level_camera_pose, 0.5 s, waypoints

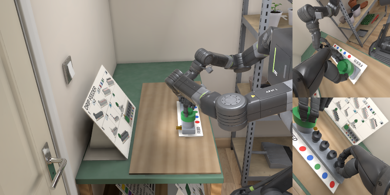R 153 761 1354, 0 100 0, -96 0 -28, 23, tips 15 27 124, 24 63 126, 6 65 125, -10 43 56, -22 42 51. L 144 719 1150, 0 100 -1, -44 -1 -90, 51, tips 16 -12 124, 24 -79 125, 6 -78 124, -10 -41 60, -22 -40 54. Base. Camera 843, -3 49 87, 100 7 0
R538690588500600500404500472023t500500500i500500500m500500500r500500500l500500500 L536680537500600499456499410051t500500500i500500500m500500500r500500500l500500500 B500500500

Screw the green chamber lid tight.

R538690589500600500404500472008t501527490i498484494m500487494r500499500 L536680538500600500495500400050t500498500m500497501r500502505l500501504
